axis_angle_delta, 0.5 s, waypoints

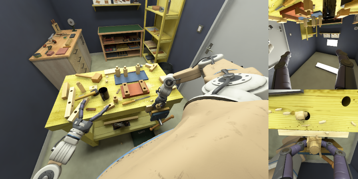R 253 -466 902, 5 -2 -100, -44 -90 0, 31, tips 0 -22 145, 0 26 146. L 433 -60 1131, 57 -82 0, 82 57 0, 126, tips 0 74 146, 0 -74 147. Base. Head -40 48. Camera 75 -53 1574, 51 -43 -74, -64 -77 0

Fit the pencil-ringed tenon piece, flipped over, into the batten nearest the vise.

right position: 0.0 0.0 0.7; gripper: 1.7; thumb: 0.0 2.5 -1.1; index: 0.0 -3.8 -1.8
left position: 0.0 0.0 0.0; thumb: 0.0 0.0 0.0; index: 0.0 -0.1 -0.1
base: 0.0 0.0 0.0
head: 0.7 0.0
